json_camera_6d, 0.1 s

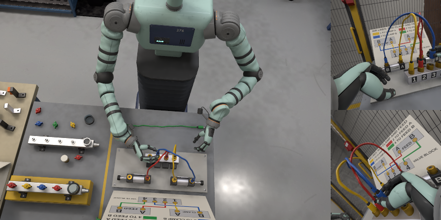R -38 198 1192, 99 9 8, -5 91 -41, 10, tips 13 26 104, 19 48 106, 4 49 105. L 142 163 1246, -62 52 59, -17 -82 54, 21, tips 12 -22 105, 18 -56 105, 3 -57 105. Base. Camera 2120, 6 -41 -91
{"right": {"position": [-0.038, 0.198, 1.192], "rotation": [0.116, -0.405, -0.907, -0.051, 0.909, -0.413], "gripper": 0.010, "thumb": [0.013, 0.026, 0.104], "index": [0.019, 0.048, 0.106], "middle": [0.004, 0.049, 0.105]}, "left": {"position": [0.142, 0.163, 1.246], "rotation": [-0.765, -0.235, -0.600, -0.173, -0.821, 0.543], "gripper": 0.021, "thumb": [0.012, -0.022, 0.105], "index": [0.018, -0.056, 0.105], "middle": [0.003, -0.057, 0.105]}, "base": [0.000, 0.000, 0.000]}

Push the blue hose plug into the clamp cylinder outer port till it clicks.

{"right": {"position": [-0.037, 0.199, 1.194], "rotation": [0.116, -0.405, -0.907, -0.051, 0.909, -0.413], "gripper": 0.000, "thumb": [0.017, 0.048, 0.096], "index": [0.017, 0.033, 0.099], "middle": [0.004, 0.042, 0.101]}, "left": {"position": [0.140, 0.157, 1.251], "rotation": [-0.787, -0.229, -0.573, -0.159, -0.822, 0.547], "gripper": 0.022, "thumb": [0.012, -0.022, 0.104], "index": [0.018, -0.056, 0.105], "middle": [0.003, -0.057, 0.105]}, "base": [0.000, 0.000, 0.000]}
